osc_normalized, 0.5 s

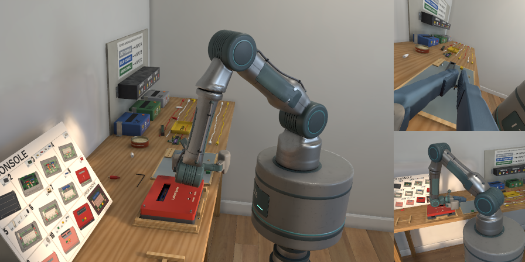R 403 -84 91, -23 -96 -19, -97 23 1, 4. Base. Camera 680 1176 660, -21 -91 -35, -98 21 4

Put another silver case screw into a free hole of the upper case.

[-0.043, 0.547, 0.007, 0.005, 0.000, 0.517, 0.90, 0.000, 0.000, 0.000]
